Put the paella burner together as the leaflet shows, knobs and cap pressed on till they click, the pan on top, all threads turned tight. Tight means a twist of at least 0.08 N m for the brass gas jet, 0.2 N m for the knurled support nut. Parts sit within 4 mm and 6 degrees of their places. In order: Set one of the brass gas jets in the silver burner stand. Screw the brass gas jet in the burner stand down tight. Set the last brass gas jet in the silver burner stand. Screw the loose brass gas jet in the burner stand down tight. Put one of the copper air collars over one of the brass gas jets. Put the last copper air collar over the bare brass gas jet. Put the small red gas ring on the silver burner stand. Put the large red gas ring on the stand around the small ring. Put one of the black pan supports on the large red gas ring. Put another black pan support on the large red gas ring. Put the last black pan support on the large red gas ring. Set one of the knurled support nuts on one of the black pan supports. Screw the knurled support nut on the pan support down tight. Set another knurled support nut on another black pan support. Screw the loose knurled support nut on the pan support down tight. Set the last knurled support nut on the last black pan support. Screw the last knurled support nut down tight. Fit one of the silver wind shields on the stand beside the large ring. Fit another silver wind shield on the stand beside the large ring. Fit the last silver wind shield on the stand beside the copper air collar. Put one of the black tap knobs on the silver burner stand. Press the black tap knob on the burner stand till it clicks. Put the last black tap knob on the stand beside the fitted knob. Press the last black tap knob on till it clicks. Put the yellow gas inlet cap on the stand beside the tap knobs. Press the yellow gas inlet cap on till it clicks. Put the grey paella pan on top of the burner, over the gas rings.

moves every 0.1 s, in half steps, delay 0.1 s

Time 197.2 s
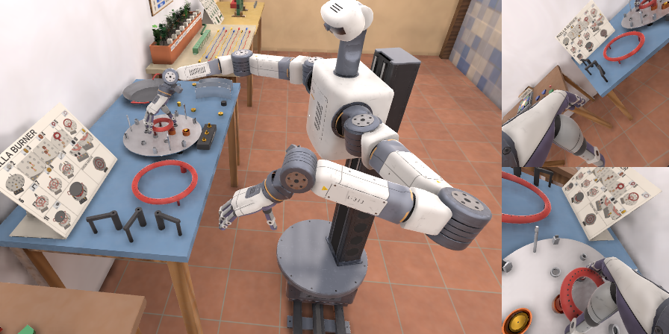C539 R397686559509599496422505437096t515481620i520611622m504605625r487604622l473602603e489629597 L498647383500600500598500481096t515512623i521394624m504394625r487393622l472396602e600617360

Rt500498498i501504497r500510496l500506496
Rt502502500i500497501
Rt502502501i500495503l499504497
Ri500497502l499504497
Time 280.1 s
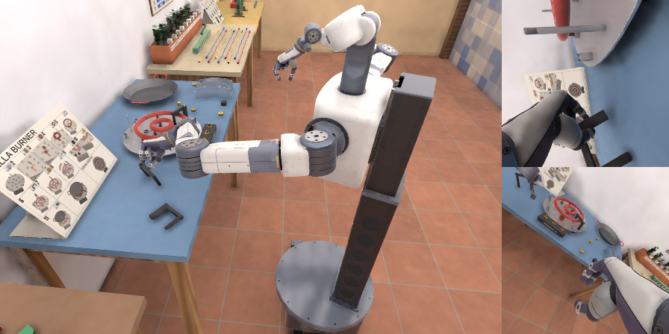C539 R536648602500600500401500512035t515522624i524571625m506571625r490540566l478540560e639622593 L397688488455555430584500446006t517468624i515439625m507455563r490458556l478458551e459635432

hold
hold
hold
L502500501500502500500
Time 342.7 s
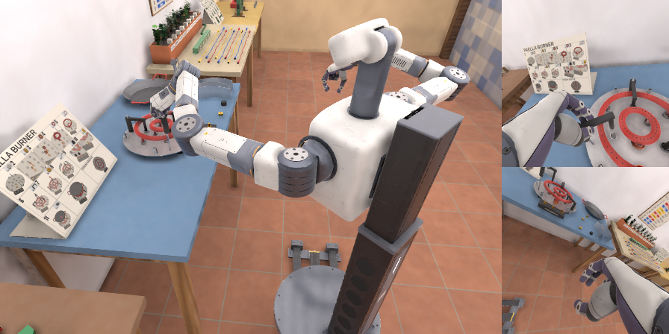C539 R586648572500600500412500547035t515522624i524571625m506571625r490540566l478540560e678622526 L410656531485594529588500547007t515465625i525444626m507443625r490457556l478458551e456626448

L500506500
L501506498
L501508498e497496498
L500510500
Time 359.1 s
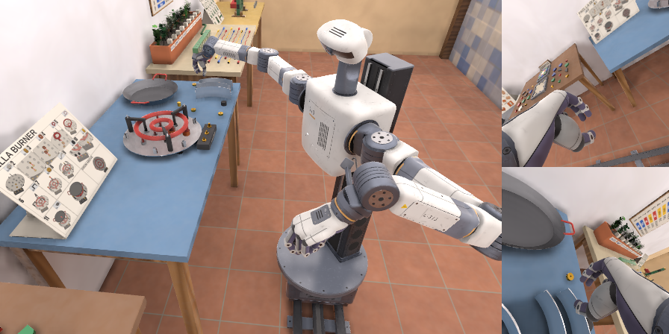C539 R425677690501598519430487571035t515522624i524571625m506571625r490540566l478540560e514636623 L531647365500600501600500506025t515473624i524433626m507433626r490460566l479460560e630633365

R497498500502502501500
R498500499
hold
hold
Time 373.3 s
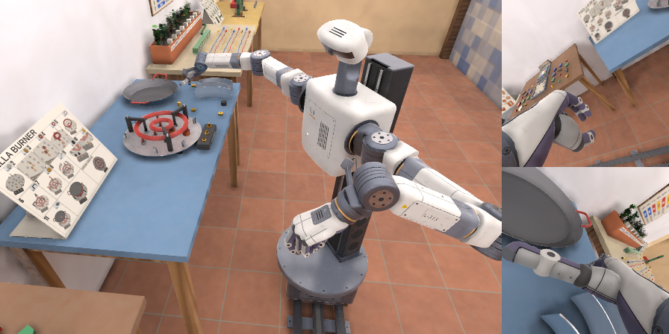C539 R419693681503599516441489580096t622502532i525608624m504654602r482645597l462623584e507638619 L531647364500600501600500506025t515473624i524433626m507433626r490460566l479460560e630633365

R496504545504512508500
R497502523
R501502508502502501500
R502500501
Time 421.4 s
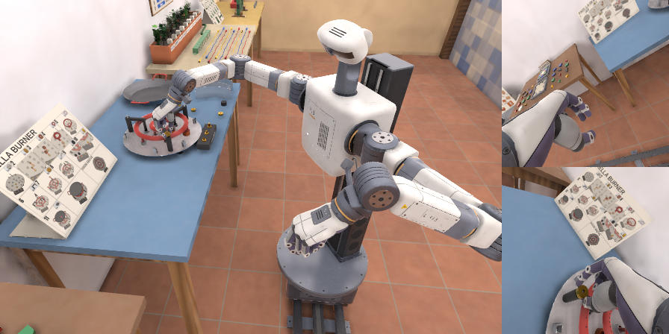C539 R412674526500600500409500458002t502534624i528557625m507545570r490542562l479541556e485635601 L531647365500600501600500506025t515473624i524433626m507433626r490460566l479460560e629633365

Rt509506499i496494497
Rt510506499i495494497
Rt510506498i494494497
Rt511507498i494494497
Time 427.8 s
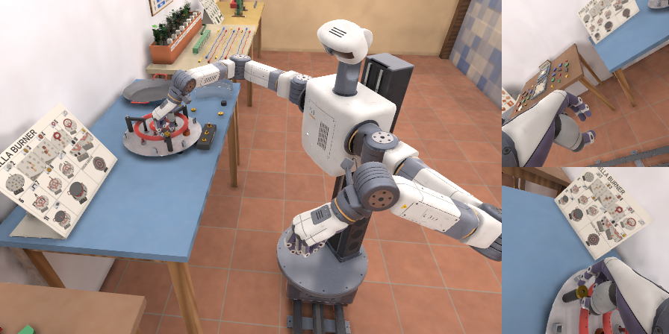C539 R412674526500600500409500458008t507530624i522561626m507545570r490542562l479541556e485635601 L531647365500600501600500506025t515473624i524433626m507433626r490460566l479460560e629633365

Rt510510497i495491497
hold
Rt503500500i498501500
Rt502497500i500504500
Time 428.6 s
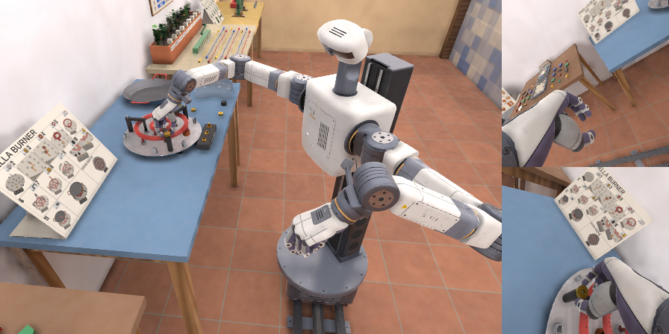C539 R412674526500600500409500458016t512525624i519566625m507545570r490542562l479541556e485635601 L531647364500600501600500506025t515473624i524433626m507433626r490460566l479460560e629633365

Rt489508500i510493500
Rt497508499i504492499
Rt504509499i497491498
Rt508510499i494490498
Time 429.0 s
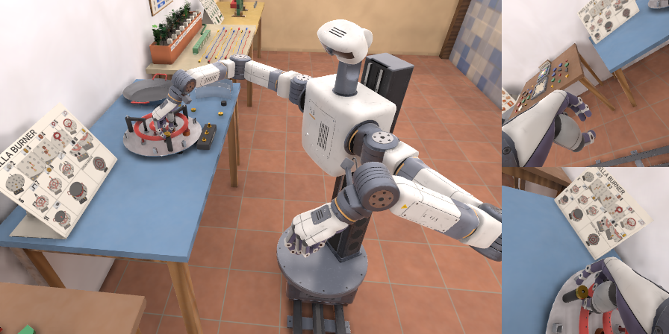C539 R412674526500600500409500458004t500533624i530558625m507545570r490542562l479541556e485635601 L531647365500600501600500506025t515473624i524433626m507433626r490460566l479460560e629633365

Rt509507500i495493498
hold
R500502500t510506499i496494497
Rt510506498i495494497
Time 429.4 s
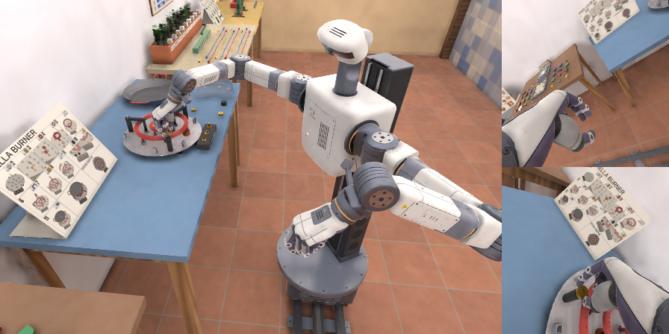C539 R412674526500600500409500458003t503533625i527558625m507545570r490542562l479541556e485635601 L531647365500600501600500506025t515473624i524433626m507433626r490460566l479460560e629633365

Rt511506498i494494497
Rt512507498i494493497
Rt512508498i494493497
Rt511510497i495492497
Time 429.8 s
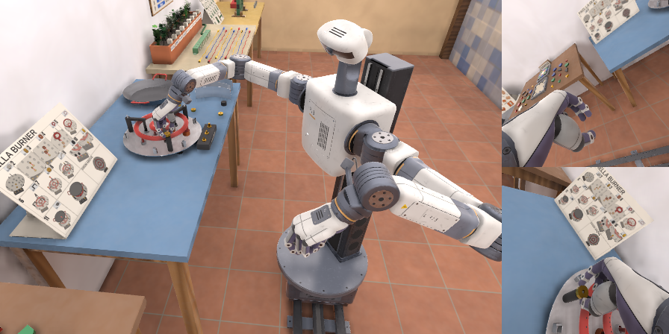C539 R412674526500600500409500458009t509529624i520562625m507545570r490542562l479541556e485635601 L531647364500600501600500506025t515473624i524433626m507433626r490460566l479460560e629633365

Rt509511497
Rt504500500i497500500
Rt502498500i498503500
Rt501496500i499504500
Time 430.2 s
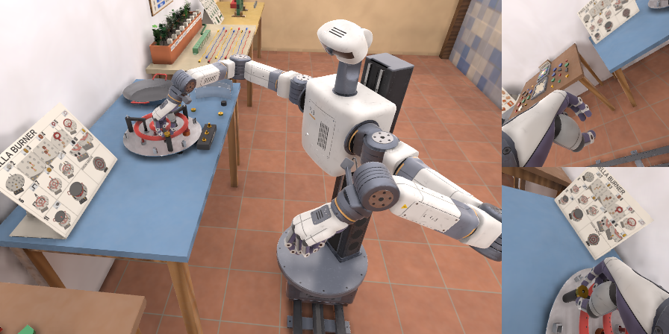C539 R412674526500600500409500458012t514527625i515564626m507545570r490542562l479541556e485635601 L531647365500600501600500506025t515473624i524433626m507433626r490460566l479460560e629633365

Rt497498500i503503500
Rt491500500i509500500
Rt487504500i513496500
Rt487507500i512493500
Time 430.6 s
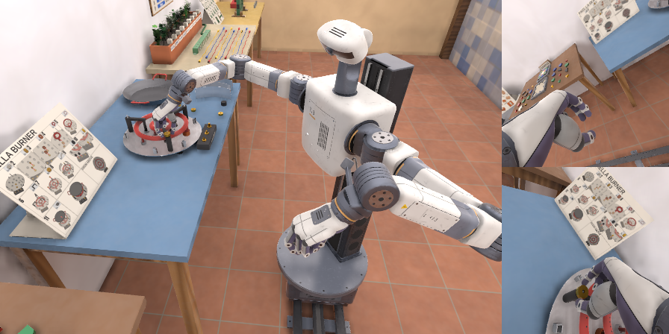C539 R412674526500600500409500458014t507526625i524565626m507545570r490542562l479541556e485635601 L531647365500600501600500506025t515473624i524433626m507433626r490460566l479460560e629633365

Rt494508499i507493499
Rt501509499i499492499
Rt507510499i495490498
Rt508510499i494490498
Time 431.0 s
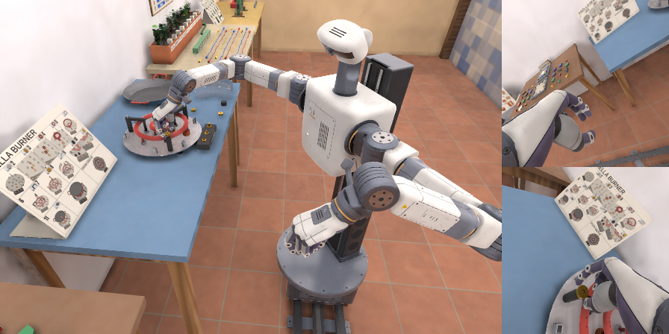C539 R412674526500600500409500458003t501534624i529558625m507545570r490542562l479541556e485635601 L531647365500600501600500506025t515473624i524433626m507433626r490460566l479460560e629633365

Rt509506500i496493498
Rt509506499i495494497
Rt510506499i495494497
Rt510506498i494494497
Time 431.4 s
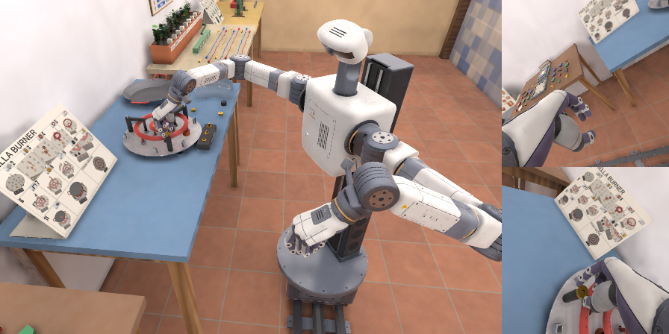C539 R412674526500600500409500458004t503533624i526558626m507545570r490542562l479541556e485635601 L531647365500600501600500506025t515473624i524433626m507433626r490460566l479460560e629633365

Rt511507498i494493497
Rt511508498i494493497
Rt511509497i495492497
Rt510510497i496491497
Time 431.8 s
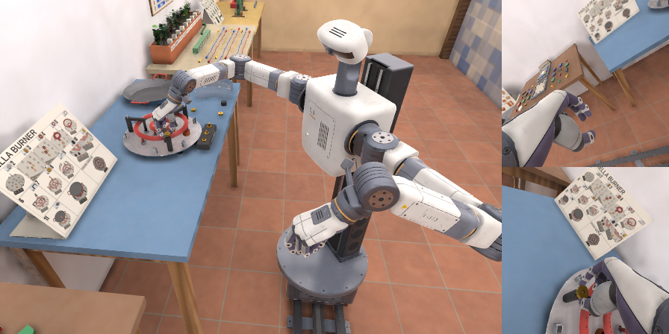C539 R412674526500600500409500458010t510529625i518562626m507545570r490542562l479541556e485635601 L531647364500600501600500506025t515473624i524433626m507433626r490460566l479460560e629633365

hold
Rt503499500i499502500
Rt502496500i500505500
Rt499497500i501504500
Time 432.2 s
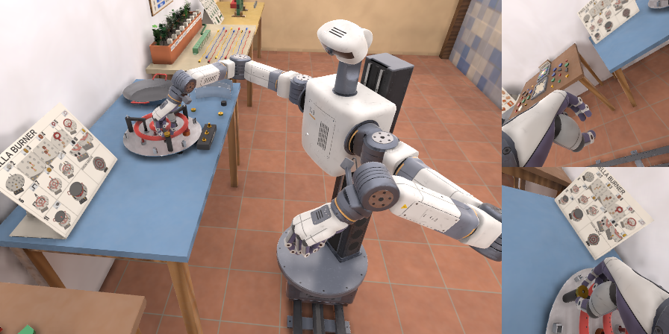C539 R412674526500600500409500458012t515527624i515564626m507545570r490542562l479541556e485635601 L531647365500600501600500506025t515473624i524433626m507433626r490460566l479460560e629633365

Rt493499500i506502500
Rt488503500i512497500
Rt486506500i513494500
Rt491508499i509493499
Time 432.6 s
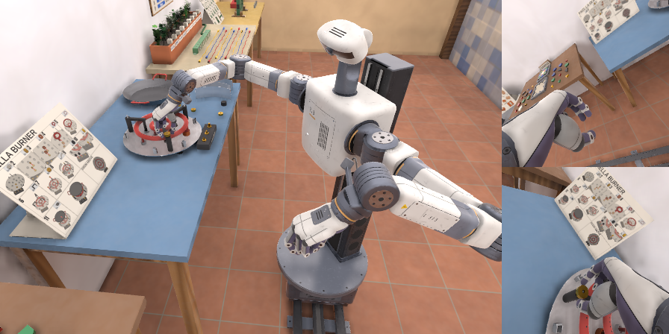C539 R412674526500600500409500458012t504527625i527564626m507545570r490542562l479541556e485635601 L531647365500600501600500506025t515473624i524433626m507433626r490460566l479460560e629633365

Rt498508499i502492499
Rt505510499i496490498
Rt508510499i494490498
Rt509507500i495493498
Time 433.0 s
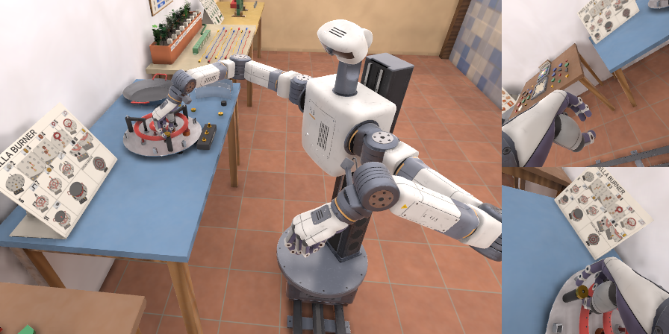C539 R412674526500600500409500458002t502534624i528557625m507545570r490542562l479541556e485635601 L531647365500600501600500506025t515473624i524433626m507433626r490460566l479460560e629633365

hold
Rt509506499i495494497
Rt510506498
Rt511507498i494494497
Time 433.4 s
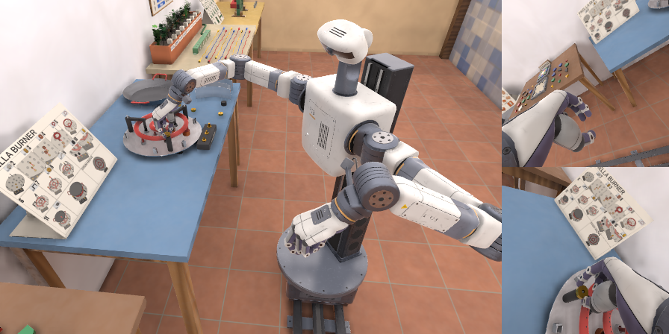C539 R412674526500600500409500458004t503532624i526559626m507545570r490542562l479541556e485635601 L531647365500600501600500506025t515473624i524433626m507433626r490460566l479460560e629633365

Rt512507498i494493497
Rt512508498i494492497
Rt511510497i495491497
hold
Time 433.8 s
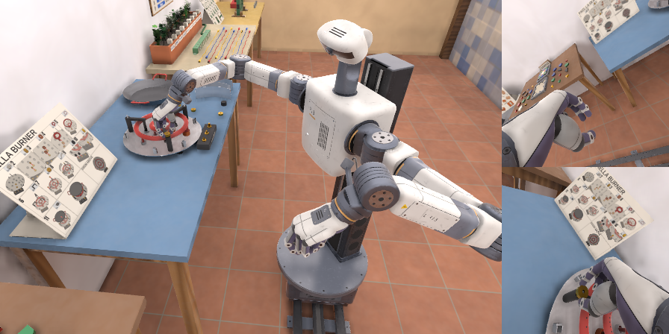C539 R412674526500600500409500458011t512528625i518562626m507545570r490542562l479541556e485635601 L531647364500600501600500506025t515473624i524433626m507433626r490460566l479460560e629633365

Rt504500500i498501500
Rt502497500i499504500
Rt501497500i500504500
Rt496498499i504503499
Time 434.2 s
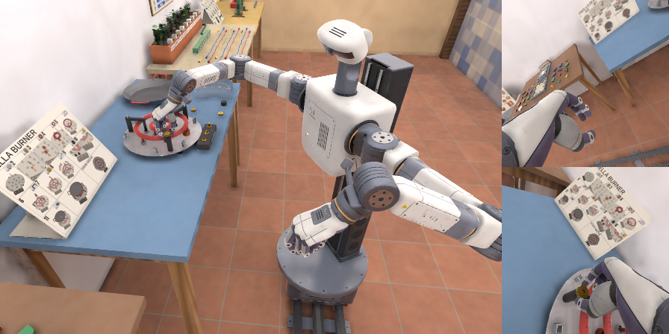C539 R412674526500600500409500458014t515526625i515565626m507545570r490542562l479541556e485635601 L531647365500600501600500506025t515473624i524433626m507433626r490460566l479460560e629633365

Rt490501500i510499500
Rt486505500i513495500
Rt487507500i511493500
Rt495508499i505493499
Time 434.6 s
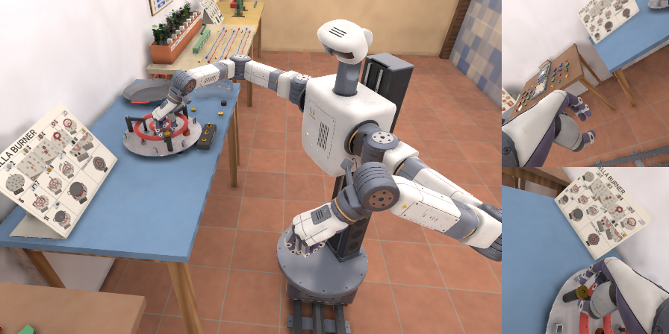C539 R412674526500600500409500458010t501529625i529562626m507545570r490542562l479541556e485635601 L531647365500600501600500506025t515473624i524433626m507433626r490460566l479460560e629633365

Rt503509499i498491498
Rt508510499i494490498
Rt509507500
hold
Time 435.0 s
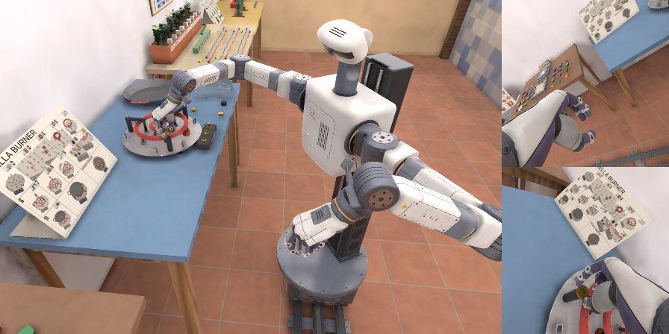C539 R412674526500600500409500458003t502534624i528557626m507545570r490542562l479541556e485635601 L531647365500600501600500506025t515473624i524433626m507433626r490460566l479460560e629633365

Rt509506499i496494497
Rt510506499i495494497
Rt511506498i494494497
Rt511507498i494493497
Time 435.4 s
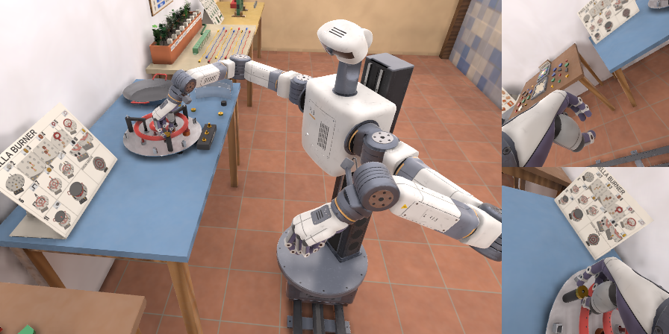C539 R412674526500600500409500458005t504532624i525559625m507545570r490542562l479541556e485635601 L531647365500600501600500506025t515473624i524433626m507433626r490460566l479460560e629633365

Rt511508497i494493497
Rt511509497i495492497
Ri496491497
Rt505501500i497500500
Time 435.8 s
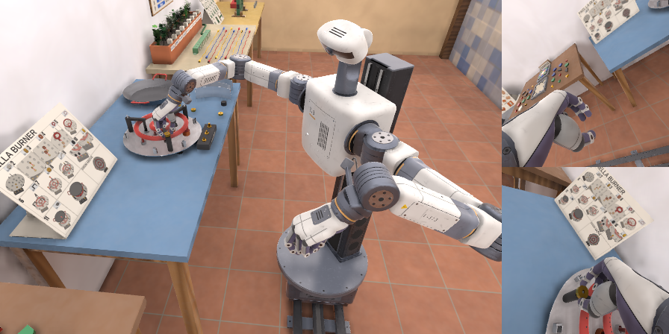C539 R412674526500600500409500458011t513528624i517563626m507545570r490542562l479541556e485635601 L531647365500600501600500506025t515473624i524433626m507433626r490460566l479460560e629633365

Rt503498500i499503500
Rt502497500i500504500
Rt498497500i502503500
Rt492499500i507501500
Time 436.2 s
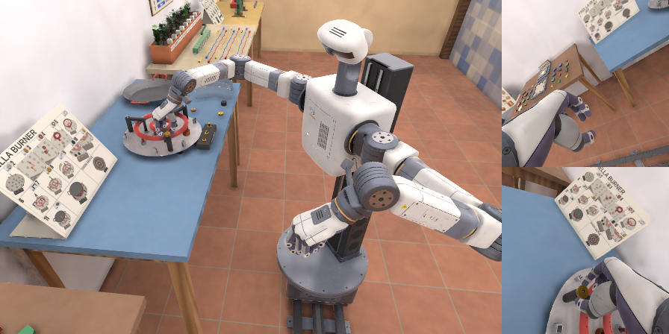C539 R412674526500600500409500458015t515526624i516566626m507545570r490542562l479541556e485635601 L531647365500600501600500506025t515473624i524433626m507433626r490460566l479460560e629633365

Rt487503500i512497500
Rt486507500i513494500
Rt492508499i508493499
Rt500509500i501492499
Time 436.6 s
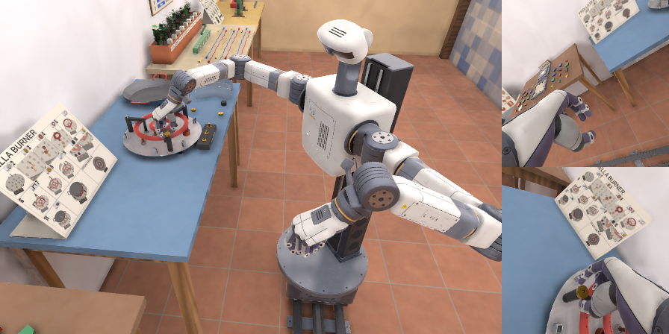C539 R412674526500600500409500458010t501529625i529563626m507545570r490542562l479541556e485635601 L531647365500600501600500506025t515473624i524433626m507433626r490460566l479460560e629633365

Rt506510499i495490498
Rt508510499i494490497
Rt509507499i495493498
Rt509506499
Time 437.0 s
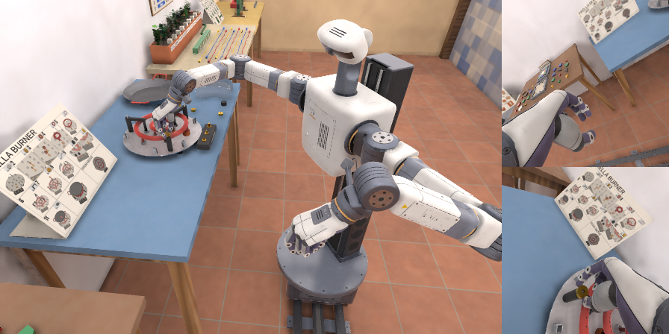C539 R412674526500600500409500458002t502534624i528557625m507545570r490542562l479541556e485635601 L531647365500600501600500506025t515473624i524433626m507433626r490460566l479460560e629633365

Rt509506499i495494498
Rt510506498i494494497
Rt511507498i494494497
Rt512508498i494493497
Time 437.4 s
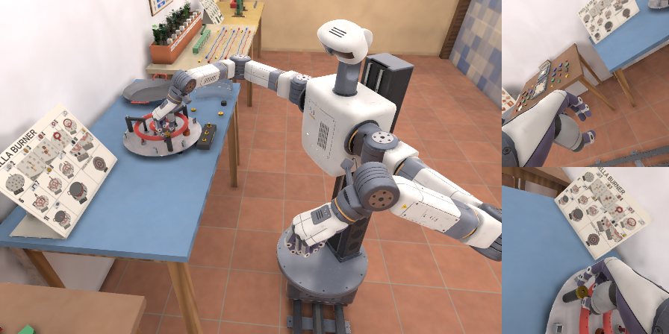C539 R412674526500600500409500458007t506530624i523560626m507545570r490542562l479541556e485635601 L531647364500600501600500506025t515473624i524433626m507433626r490460566l479460560e629633365

Rt511509498i495492497
Rt511510497i496491497
hold
Rt504499499i498501499
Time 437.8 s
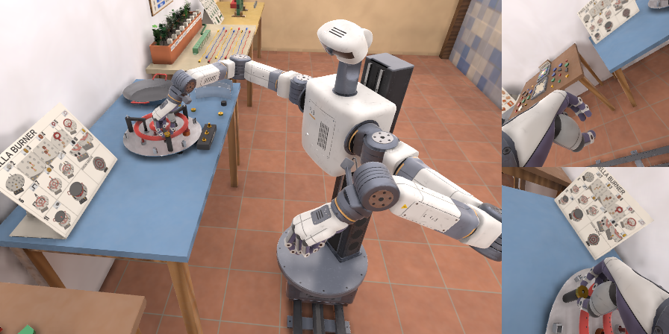C539 R412674526500600500409500458011t514528624i516563626m507545570r490542562l479541556e485635601 L531647364500600501600500506025t515473624i524433626m507433626r490460566l479460560e629633365

Rt501497500i499504500
Rt499497500i500504500
Rt495498500i505502500
Rt489502500i511499500
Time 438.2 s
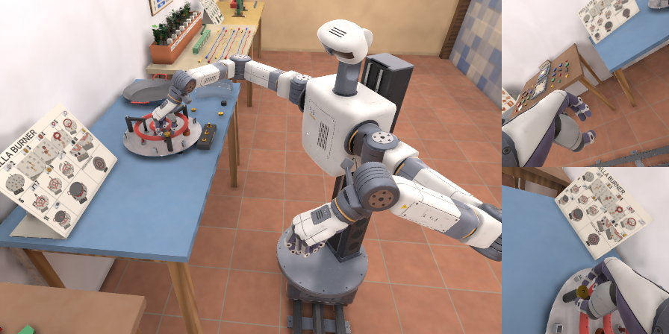C539 R412674526500600500409500458016t514525624i517566626m507545570r490542562l479541556e485635601 L531647365500600501600500506025t515473624i524433626m507433626r490460566l479460560e629633365

Rt486506500i513495500
Rt489508500i510493500
Rt496508499i503492499
Rt504509499i497491498
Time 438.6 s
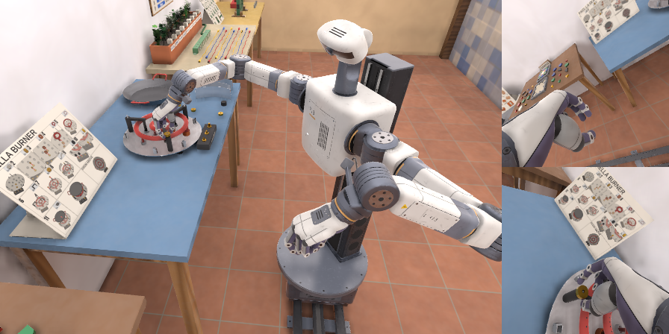C539 R412674526500600500409500458005t500532624i530560625m507545570r490542562l479541556e485635601 L531647365500600501600500506025t515473624i524433626m507433626r490460566l479460560e629633365

Rt508510499i494490498
Rt509507500
Rt509506500i496493498
Ri496494497
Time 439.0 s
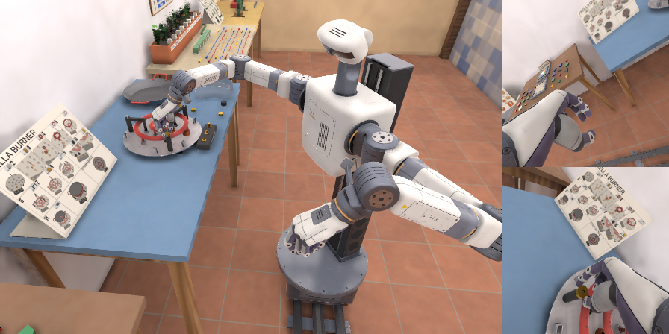C539 R412674526500600500409500458003t502533624i527558626m507545570r490542562l479541556e485635601 L531647365500600501600500506025t515473624i524433626m507433626r490460566l479460560e629633365

R500502500t510506499i495494497
Rt511506498i494494497
Rt512507497i494493497
Rt512508497i494492497
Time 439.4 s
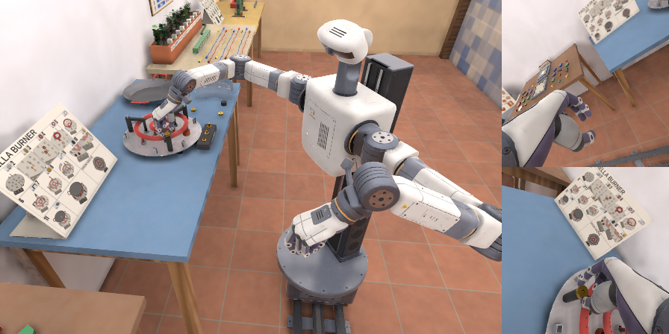C539 R412674526500600500409500458007t505531624i523561626m507545570r490542562l479541556e485635601 L531647364500600501600500506025t515473624i524433626m507433626r490460566l479460560e629633365

Rt511510497i495492497
hold
Rt504501500i497501500
Rt503498500i499503500
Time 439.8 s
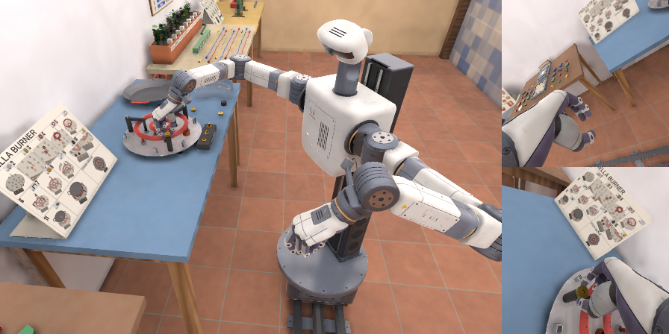C539 R412674526500600500409500458011t513528624i516563626m507545570r490542562l479541556e485635601 L531647365500600501600500506025t515473624i524433626m507433626r490460566l479460560e629633365

Rt502496500i500504500
Rt498497499i503503499
Rt491500500i508500500
Rt486504500i512496500
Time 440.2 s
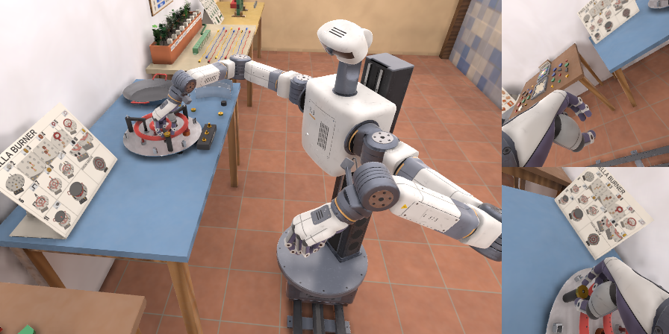C539 R412674526500600500409500458016t514525624i517567625m507545570r490542562l479541556e485635601 L531647364500600501600500506025t515473624i524433626m507433626r490460566l479460560e629633365

Rt487507500i513493500
Rt494508499i507493499
Rt501509500i499492499
Rt507510499i494490498
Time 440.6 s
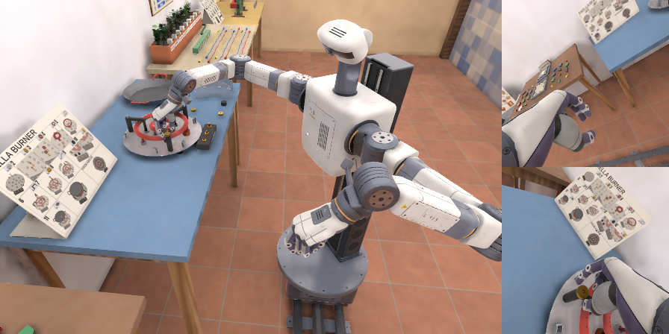C539 R412674526500600500409500458005t500532624i531560625m507545570r490542562l479541556e485635601 L531647365500600501600500506025t515473624i524433626m507433626r490460566l479460560e629633365

Rt508510499i494490498
Rt509507499i496493498
Rt509506499i496494497
Rt510506499i495494497
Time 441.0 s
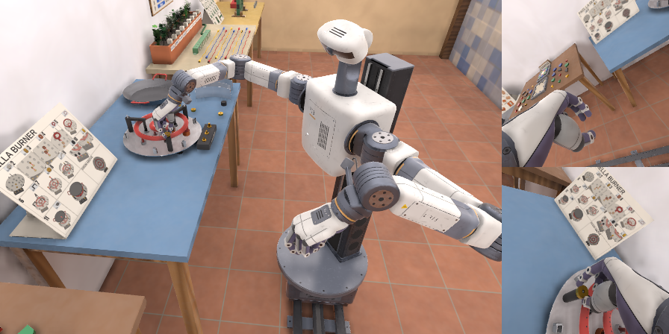C539 R412674526500600500409500458003t503533624i527558626m507545570r490542562l479541556e485635601 L531647365500600501600500506025t515473624i524433626m507433626r490460566l479460560e629633365

Rt510506498i494494497
Rt511507498i494494497
Rt511508498i494493497
Rt511509498i495492497
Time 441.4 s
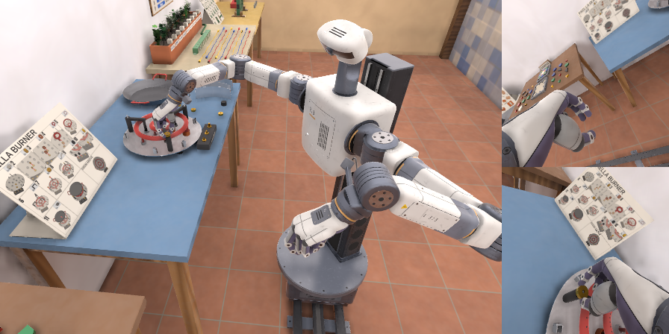C539 R412674526500600500409500458009t508529624i521562626m507545570r490542562l479541556e485635601 L531647364500600501600500506025t515473624i524433626m507433626r490460566l479460560e629633365

Rt510510497i496491497
hold
Rt503499500i498502500
Rt501496500i499505500
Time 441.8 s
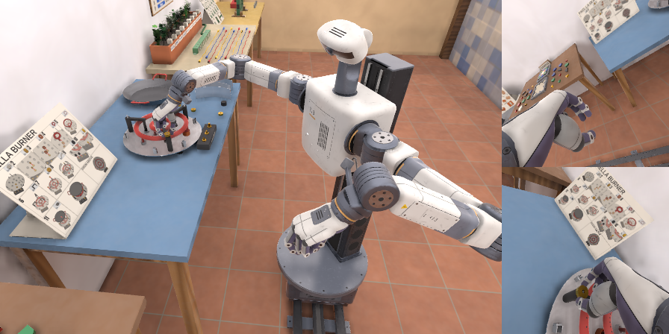C539 R412674526500600500409500458011t514528624i516563625m507545570r490542562l479541556e485635601 L531647364500600501600500506025t515473624i524433626m507433626r490460566l479460560e629633365

Rt499497500i501504500
Rt494499500i507502500
Rt488503500i512498500
Rt486506500i513494500
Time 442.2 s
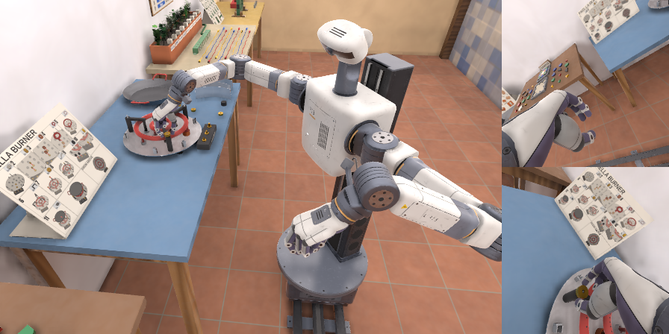C539 R412674526500600500409500458015t509525625i522566626m507545570r490542562l479541556e485635601 L531647364500600501600500506025t515473624i524433626m507433626r490460566l479460560e629633365

Rt491508499i509493499
Rt498508499i502492499
Rt505510499i496490498
Rt508510499i494489498
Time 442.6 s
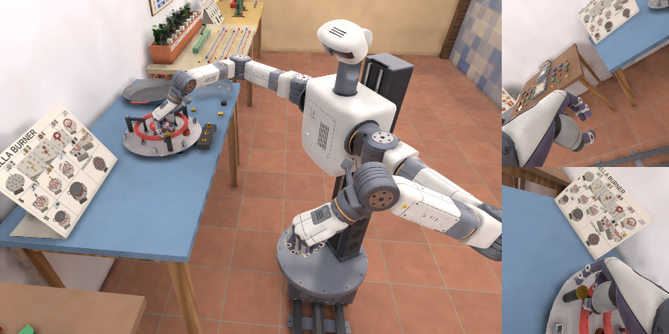C539 R412674526500600500409500458004t501533624i530558625m507545570r490542562l479541556e485635601 L531647365500600501600500506025t515473624i524433626m507433626r490460566l479460560e629633365

Rt509507500i495493498
hold
Rt509506499i495494497
Rt510506498i494494497
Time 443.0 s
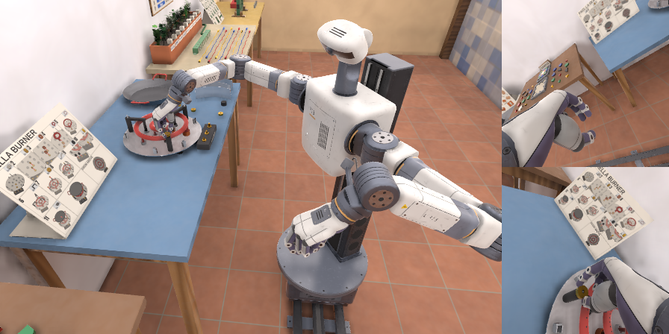C539 R412674526500600500409500458003t503533625i527558625m507545570r490542562l479541556e485635601 L531647365500600501600500506025t515473624i524433626m507433626r490460566l479460560e629633365

Rt511507498i494494497
Rt512508498i494493497
Rt512509497i495492497
Rt511510497i496491497
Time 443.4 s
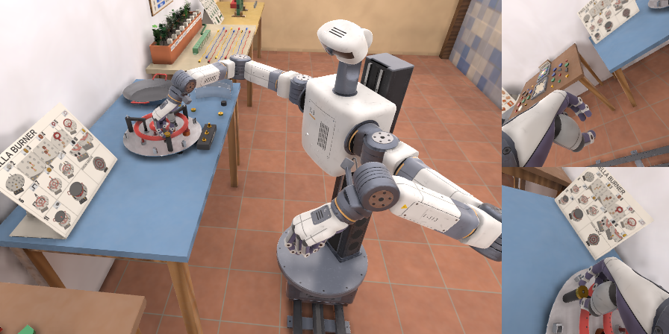C539 R412674526500600500409500458010t510529625i519562626m507545570r490542562l479541556e485635601 L531647365500600501600500506025t515473624i524433626m507433626r490460566l479460560e629633365

Ri497491497
Rt503500500i497501500
Rt502497500i499504500
Rt501496500i500504500
